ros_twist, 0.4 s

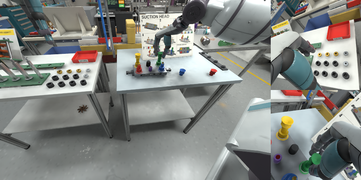R 604 -536 109, 0 1 -100, 100 -6 0, 23, tips 20 33 154, 36 76 156, 9 77 155. L 768 -45 265, 0 0 -100, -100 0 0, 119, tips 22 14 152, 30 -130 154, 6 -130 154. Base. Camera 240 -51 379, 55 -44 -71, -62 -78 0

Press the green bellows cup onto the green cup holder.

right_twist: {linear: {x: 0.000, y: 0.000, z: 0.000}, angular: {x: 0.00, y: 0.00, z: 0.00}}
right_gripper: {position: 0.035}
right_thumb: {thumb_x: 0.001, thumb_y: -0.019, thumb_z: -0.001}
right_index: {index_x: 0.000, index_y: 0.026, index_z: -0.002}
right_middle: {middle_x: 0.001, middle_y: 0.021, middle_z: -0.001}
left_twist: {linear: {x: 0.000, y: 0.000, z: 0.000}, angular: {x: 0.00, y: 0.00, z: 0.00}}
left_gripper: {position: 0.119}
left_thumb: {thumb_x: 0.000, thumb_y: 0.000, thumb_z: 0.000}
left_index: {index_x: 0.000, index_y: 0.000, index_z: 0.000}
left_middle: {middle_x: 0.000, middle_y: 0.000, middle_z: 0.000}
cmd_vel: {linear: {x: 0.000, y: 0.000}, angular: {z: 0.000}}
